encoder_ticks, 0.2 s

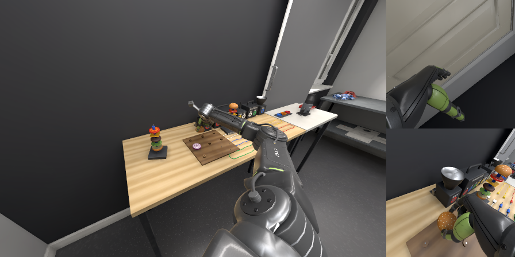R joints 47 78 -41 80 45 -71 93, 500 -654 93, 38 3 -92, 13 -99 2, 32, tips 15 12 124, 15 74 125, 7 44 63, -10 42 56, -22 41 51. L joints 60 30 -9 141 -4 -102 109, 453 288 475, 96 -25 12, -23 -96 -16, 96, tips 15 12 123, 21 -106 124, 4 -106 125, -13 -107 122, -28 -104 102. Torso joints 378. Base. Head -50 31. Camera 79 -72 520, 55 -66 -52, -77 -64 0
2585,2940,1577,2963,2557,1246,3110,32,15,12,124,15,74,125,7,44,63,-10,42,56,-22,41,51,2728,2394,1943,3647,1997,884,3285,96,15,12,123,21,-106,124,4,-106,125,-13,-107,122,-28,-104,102,378,0,0,2048,1476,2402

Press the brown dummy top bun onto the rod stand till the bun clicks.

2618,2927,1594,3034,2558,1182,3092,17,15,30,122,17,58,122,7,44,63,-10,42,56,-21,41,52,2728,2394,1942,3647,1997,884,3286,96,15,12,123,21,-106,124,4,-106,125,-13,-107,122,-28,-104,102,378,0,0,2048,1478,2403
